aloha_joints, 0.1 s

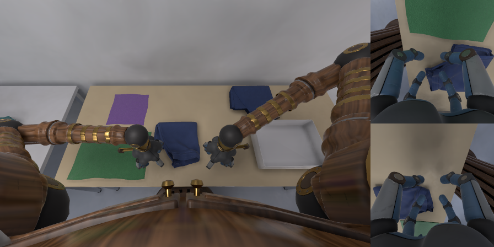R joints 41 87 -140 146 44 -66 -23, 302 -169 931, 0 1 -100, -75 67 1, 63, tips 0 -41 179, 41 0 179, 0 41 179, -41 0 179. L joints 61 67 -131 145 44 -88 -39, 314 162 933, 0 -1 -100, 67 74 0, 63, tips 0 42 179, 42 0 179, 0 -41 179, -42 0 179. Torso joints 480. Base. Camera 100 -2 1705, 47 -1 -88, -3 -100 0
[1.058, 1.174, -2.281, 2.525, 0.772, -1.533, -0.674, 0.32, 0.000, 0.042, 0.179, 0.042, 0.000, 0.179, 0.000, -0.041, 0.179, -0.042, 0.000, 0.179, 0.720, 1.526, -2.450, 2.542, 0.766, -1.156, -0.395, 0.32, 0.000, -0.041, 0.179, 0.041, 0.000, 0.179, 0.000, 0.041, 0.179, -0.041, 0.000, 0.179, 0.480, 0.000, 0.000, 0.000]

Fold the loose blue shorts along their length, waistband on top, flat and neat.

[1.109, 1.234, -2.268, 2.518, 0.809, -1.482, -0.735, 0.33, 0.000, 0.042, 0.179, 0.042, 0.000, 0.179, 0.000, -0.041, 0.179, -0.041, 0.000, 0.179, 0.759, 1.593, -2.441, 2.531, 0.810, -1.091, -0.459, 0.32, 0.000, -0.041, 0.179, 0.041, 0.000, 0.179, 0.000, 0.041, 0.179, -0.041, 0.000, 0.179, 0.480, 0.000, 0.000, 0.000]
